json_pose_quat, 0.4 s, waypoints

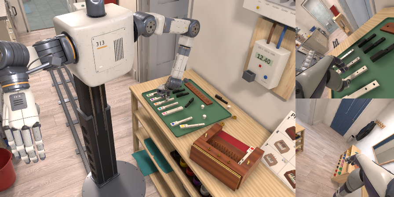R 390 -410 577, 0 0 -100, 94 -34 0, 96, tips 15 -12 123, 21 106 124, 4 106 125, -13 107 122, -28 104 102. L 7 467 49, -4 1 -100, 97 -25 -4, 26, tips 15 -26 125, 24 -67 126, 6 -68 126, -10 -41 66, -21 -39 60. Base. Camera 907 -490 1056, -59 52 -61, 66 75 0
{"right": {"position": [0.390, -0.410, 0.577], "rotation": [0.000, -0.819, -0.574, 0.000], "gripper": 0.096, "thumb": [0.015, -0.012, 0.123], "index": [0.021, 0.106, 0.124], "middle": [0.004, 0.106, 0.125], "ring": [-0.013, 0.107, 0.122], "little": [-0.028, 0.104, 0.102]}, "left": {"position": [0.007, 0.467, 0.049], "rotation": [0.015, -0.790, -0.613, 0.015], "gripper": 0.026, "thumb": [0.015, -0.026, 0.125], "index": [0.024, -0.067, 0.126], "middle": [0.006, -0.068, 0.126], "ring": [-0.010, -0.041, 0.066], "little": [-0.021, -0.039, 0.060]}, "base": [0.000, 0.000, 0.000]}

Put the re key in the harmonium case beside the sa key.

{"left": {"position": [0.006, 0.468, 0.019], "rotation": [0.017, -0.789, -0.614, 0.015], "ring": [-0.010, -0.040, 0.066]}}
